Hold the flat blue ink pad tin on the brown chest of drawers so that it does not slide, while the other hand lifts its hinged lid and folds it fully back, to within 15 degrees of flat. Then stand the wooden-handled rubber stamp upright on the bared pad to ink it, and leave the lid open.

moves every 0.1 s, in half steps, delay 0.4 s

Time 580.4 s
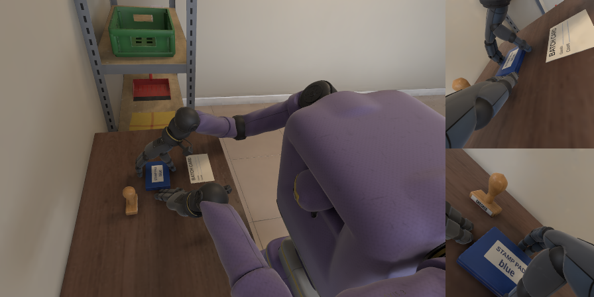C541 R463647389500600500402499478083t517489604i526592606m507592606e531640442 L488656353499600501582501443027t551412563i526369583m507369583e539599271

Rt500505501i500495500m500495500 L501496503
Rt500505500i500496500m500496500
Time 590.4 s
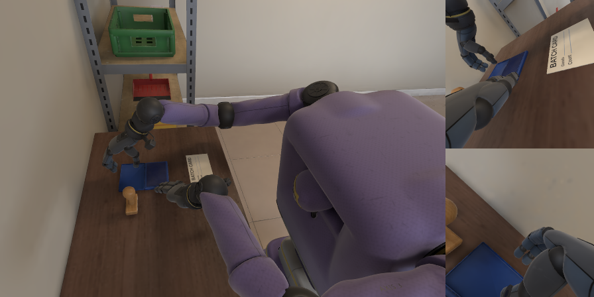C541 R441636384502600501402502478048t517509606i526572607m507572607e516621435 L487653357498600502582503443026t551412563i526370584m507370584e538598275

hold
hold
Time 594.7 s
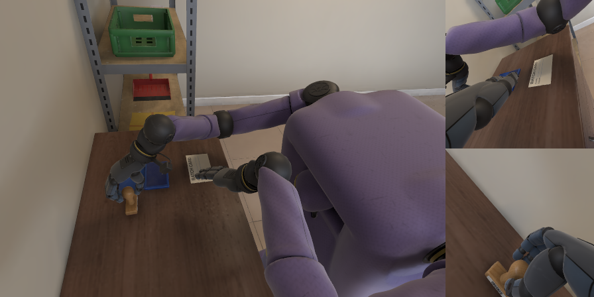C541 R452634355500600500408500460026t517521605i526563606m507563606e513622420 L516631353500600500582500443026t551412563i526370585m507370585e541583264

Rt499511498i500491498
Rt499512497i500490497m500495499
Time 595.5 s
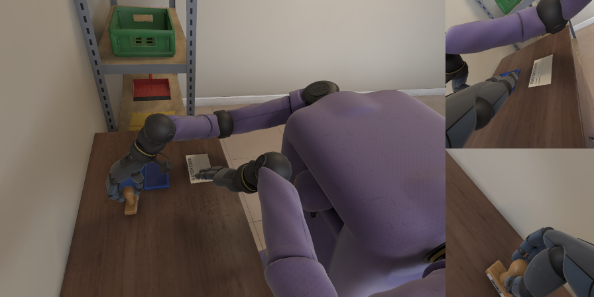C541 R452632355500600500408500460023t519523605i526561606m507561606e513621420 L516631353500600500582500443026t551412563i526370585m507370585e541583264

R539490594500502500500t498513497
R534510584
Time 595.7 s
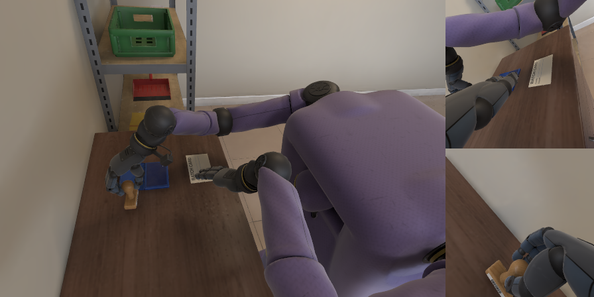C541 R454626358500600500408500460023t519523605i526561606m507561606e512619422 L516631353500600500582500443026t551412563i526370585m507370585e541583264

R528522565501502498500
R519530540e526514544
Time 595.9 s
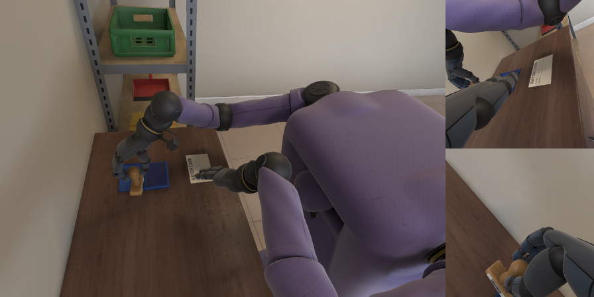C541 R457622368500600500408500461023t519523605i526561606m507561606e514619430 L516631353500600500582500443026t551412563i526370585m507370585e541583264

R510528520
R506516508
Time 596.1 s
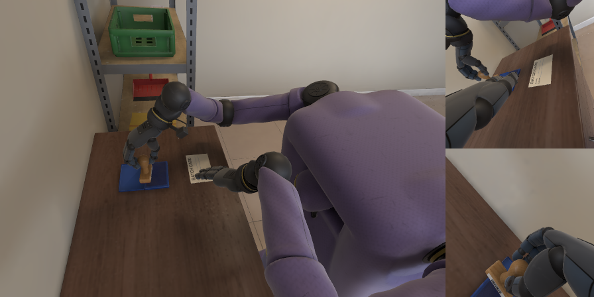C541 R461623378500600500408500462023t518523605i526561606m507561606e517621438 L516631353500600500582500443026t551412563i526370585m507370585e541583264

R504504501
hold
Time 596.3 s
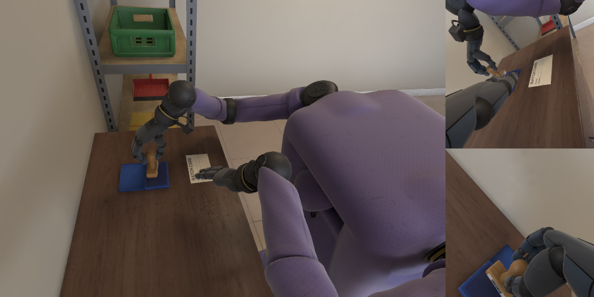C541 R463626382500600500407500462023t518523605i526561606m507561606e519622441 L516631353500600500582500443026t551412563i526370585m507370585e541583264

hold
R503498499
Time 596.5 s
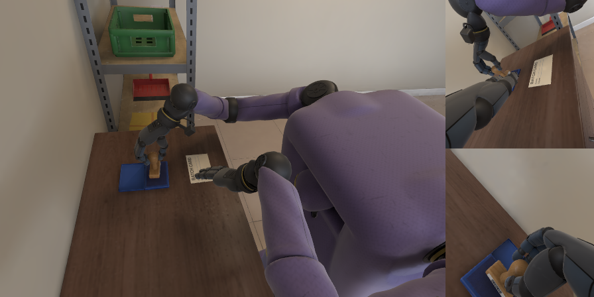C541 R463629384500600500407500462023t518523605i526561606m507561606e521623445 L516631353500600500582500443026t551412563i526370585m507370585e541583264

R503502499
R503504499
R503504499t497513496
R503506499
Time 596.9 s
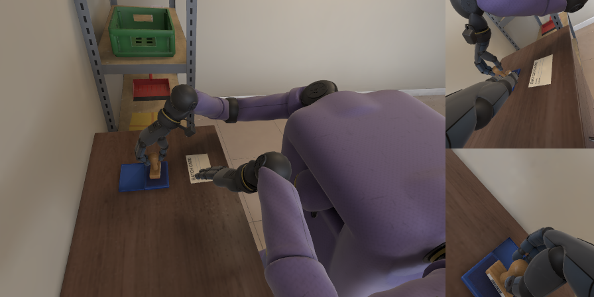C541 R463629384500600500407500462023t518523605i526561606m507561606e522624445 L516631353500600500582500443026t551412563i526370585m507370585e541583264

R502508501
R502508501
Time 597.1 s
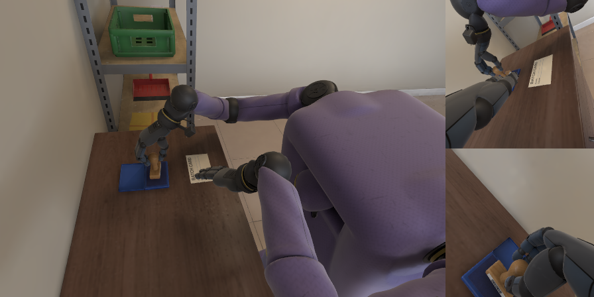C541 R463630384501600500407501462023t518523605i526561606m507561606e522624445 L516631353500600500582500443026t551412563i526370585m507370585e541583264

R504508499
R504512499
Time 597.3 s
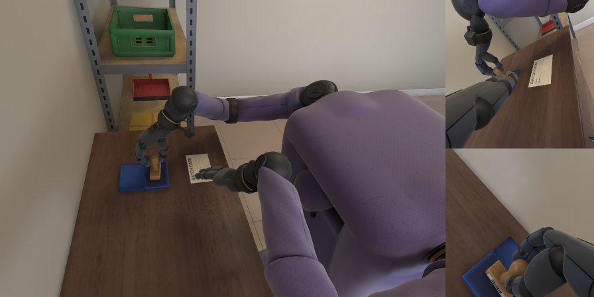C541 R463631384501600500407501462023t518523605i526561606m507561606e522625445 L516631353500600500582500443026t551412563i526370585m507370585e541583264

R503510499t500511497i500490497m500495499
R503506499
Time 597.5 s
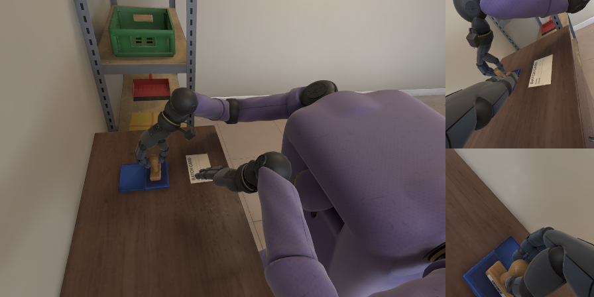C541 R463632384500600500407500462023t517523605i526561606m507561606e523625446 L516631353500600500582500443026t551412563i526370585m507370585e541583264

R503506499
R503508499
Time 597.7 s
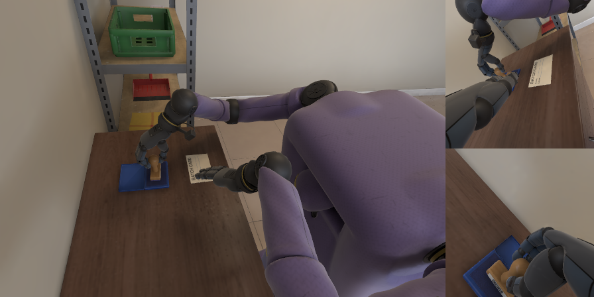C541 R464633384501600500407501462018t516526604i526559606m507560606e523626446 L516631353500600500582500443026t551412563i526370585m507370585e541583264

R503512499t502510498i500492498m500497500
R503510499
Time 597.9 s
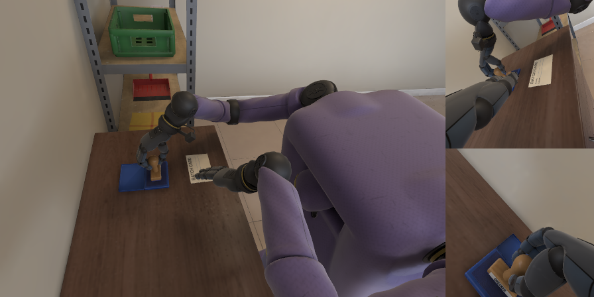C541 R463634384500600500407500462015t515527604i526558605m507558605e524626446 L516631353500600500582500443026t551412563i526370585m507370585e541583264

R503506499i500493498m500497500
Rt501505499
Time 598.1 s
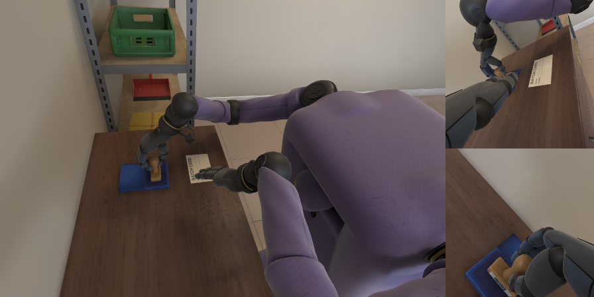C541 R463635384500600500407500462014t515528604i526557605m507557605e524627446 L516631353500600500582500443026t551412563i526370585m507370585e541583264

R503496499t501504499i500495499
Rt501506498
